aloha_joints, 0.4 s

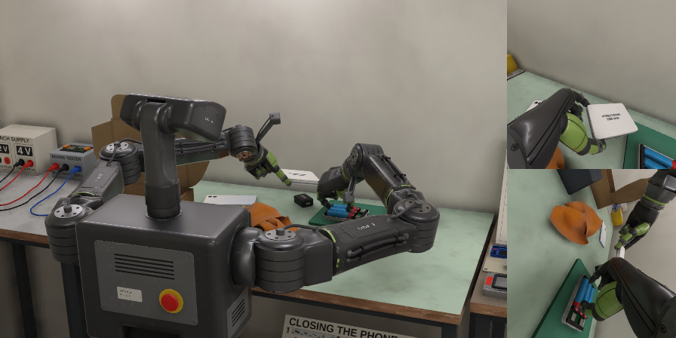R joints 87 42 -77 78 97 -53 -62, 641 -169 849, 54 -5 -84, 11 99 1, 26, tips 15 19 124, 15 76 126, 7 44 74, -10 41 66, -22 39 60. L joints 98 15 -90 75 50 -68 120, 681 -5 901, 39 -51 -77, -79 -62 0, 46, tips 14 -5 124, 15 -88 125, 6 -45 63, -10 -43 56, -22 -42 51. Torso joints 221. Base. Camera -1187 -653 1607, 88 34 -33, 35 -94 -3
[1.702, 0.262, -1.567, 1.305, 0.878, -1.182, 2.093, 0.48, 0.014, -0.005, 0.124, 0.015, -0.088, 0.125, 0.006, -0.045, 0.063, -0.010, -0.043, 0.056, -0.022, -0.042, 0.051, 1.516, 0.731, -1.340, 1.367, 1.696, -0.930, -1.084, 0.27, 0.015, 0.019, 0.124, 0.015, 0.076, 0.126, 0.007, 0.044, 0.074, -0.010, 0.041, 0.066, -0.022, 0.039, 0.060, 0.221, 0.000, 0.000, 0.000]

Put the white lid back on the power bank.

[1.702, 0.262, -1.567, 1.305, 0.878, -1.181, 2.094, 0.32, 0.017, -0.033, 0.121, 0.017, -0.062, 0.123, 0.006, -0.045, 0.063, -0.010, -0.043, 0.056, -0.021, -0.042, 0.051, 1.571, 0.751, -1.373, 1.348, 1.682, -0.904, -0.720, 0.20, 0.016, 0.024, 0.124, 0.016, 0.068, 0.125, 0.007, 0.044, 0.073, -0.010, 0.041, 0.065, -0.021, 0.039, 0.059, 0.221, 0.000, 0.000, 0.000]
